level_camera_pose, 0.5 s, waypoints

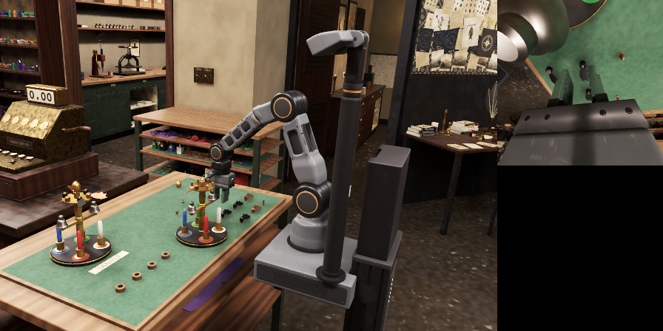R -82 622 1517, 0 100 0, -89 0 45, 28. Base. Camera 731, 1 30 95, 100 -4 0
R479656629500600500411500545028 B500500500

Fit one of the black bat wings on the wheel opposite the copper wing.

R480671633500600500411500545028
